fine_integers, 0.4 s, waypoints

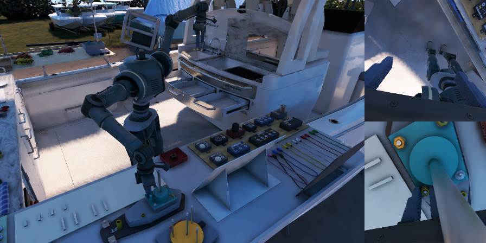R 325 -618 91, 0 0 -100, 63 -78 0, 15. L 312 276 536, 0 0 -100, 0 -100 0, 110. Base. Camera 689 -1257 865, -27 82 -51, 95 31 0
32519,-61786,9057,-29606,-10504,-12,1500,31160,27587,53568,31409,-7,-2,11000,0,0,0

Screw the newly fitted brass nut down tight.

32495,-61866,8980,-31341,-2410,-19,899,31186,27586,53559,31412,-1,-4,11000,-18,-10,-2
